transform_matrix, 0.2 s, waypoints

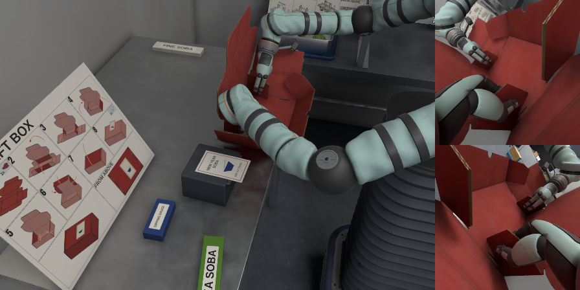R 549 -158 830, 17 1 -98, 1 100 1, 0, tips 22 41 101, 17 48 106, 4 46 105. L 553 73 830, 18 -1 -98, 2 100 -1, 0, tips 23 -42 100, 17 -49 106, 3 -46 104. Base. Camera 356 907 1556, 22 -71 -67, -96 -29 -1
right matrix: -0.985 0.007 0.173 0.549 0.009 1.000 0.008 -0.158 -0.172 0.010 -0.985 0.830; gripper: 0.000; thumb: 0.022 0.041 0.101; index: 0.017 0.048 0.106; middle: 0.004 0.046 0.105
left matrix: -0.984 0.024 0.175 0.553 0.023 1.000 -0.010 0.073 -0.176 -0.006 -0.984 0.830; gripper: 0.000; thumb: 0.023 -0.042 0.100; index: 0.017 -0.049 0.106; middle: 0.003 -0.046 0.104
base: 0.000 0.000 0.000

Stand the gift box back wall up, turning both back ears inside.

right matrix: -0.985 0.014 0.173 0.549 0.015 1.000 0.004 -0.159 -0.173 0.007 -0.985 0.831; thumb: 0.022 0.065 0.085; index: 0.016 0.024 0.094; middle: 0.004 0.034 0.097
left matrix: -0.984 0.016 0.176 0.554 0.015 1.000 -0.005 0.075 -0.176 -0.002 -0.984 0.827; thumb: 0.021 -0.068 0.081; index: 0.016 -0.021 0.090; middle: 0.004 -0.034 0.096
